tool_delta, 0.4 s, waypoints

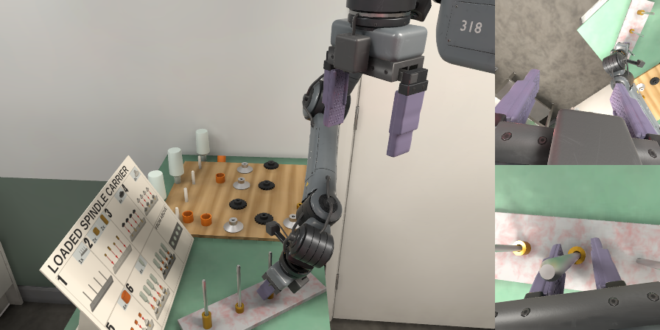R 41 696 698, -36 87 35, 69 0 72, 35. L 139 200 460, 0 100 0, -54 0 84, 94. Base. Camera 738, -1 47 88, 100 1 0

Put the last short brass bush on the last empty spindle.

R536505402499499500500 L500500500 B500500500
